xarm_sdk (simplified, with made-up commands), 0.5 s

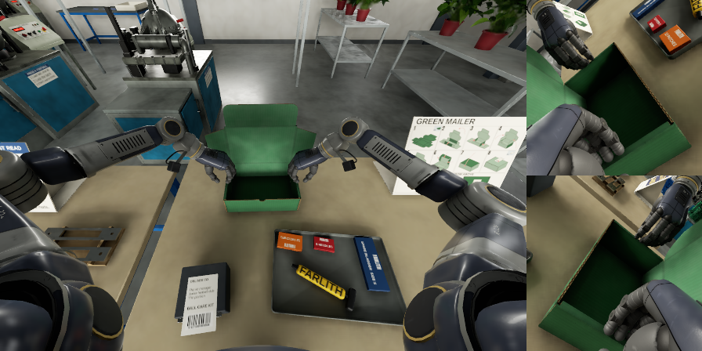R 508 -135 878, 1 3 -100, 2 100 3, 15, tips 15 30 125, 21 58 123, 4 60 123, -13 65 122, -27 67 109. L 505 150 879, 1 -1 -100, -6 100 -1, 21, tips 15 -29 124, 21 -64 125, 4 -65 125, -12 -66 121, -27 -67 109. Base. Head 0 50. Camera 103 2 1379, 65 0 -76, 0 -100 0
right.set_servo_cartesian([507.8, -135.2, 878.0, 178.4, 0.3, 178.8])
right.set_gripper_position(130)
right.move_thumb(15.3, 29.5, 124.5)
right.move_index(20.8, 58.1, 122.7)
right.move_middle(4.3, 60.2, 123.3)
right.move_ring(-12.6, 65.3, 121.8)
right.move_little(-27.2, 67.5, 109.4)
left.set_servo_cartesian([504.6, 150.2, 879.1, -179.2, 0.5, -176.7])
left.set_gripper_position(185)
left.move_thumb(15.2, -28.8, 124.4)
left.move_index(21.2, -64.4, 125.0)
left.move_middle(3.9, -65.0, 124.6)
left.move_ring(-12.1, -65.7, 121.5)
left.move_little(-27.3, -67.3, 109.3)
base.move(0.0, 0.0, 0.0)
head.move(0.1, 50.0)

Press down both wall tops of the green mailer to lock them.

right.set_servo_cartesian([508.9, -139.1, 867.1, 179.8, 0.0, 179.0])
right.set_gripper_position(257)
right.move_thumb(15.4, 29.2, 124.6)
right.move_index(21.2, 74.8, 128.0)
right.move_middle(3.9, 70.8, 127.2)
right.move_ring(-12.6, 65.7, 121.8)
right.move_little(-27.4, 67.7, 109.4)
left.set_servo_cartesian([504.5, 149.2, 867.8, -180.0, -0.3, -177.0])
left.set_gripper_position(282)
left.move_thumb(15.3, -28.7, 124.4)
left.move_index(21.2, -64.7, 125.0)
left.move_middle(2.9, -86.8, 130.7)
left.move_ring(-12.1, -65.8, 121.5)
left.move_little(-27.4, -67.9, 109.3)
base.move(0.0, 0.1, 0.0)
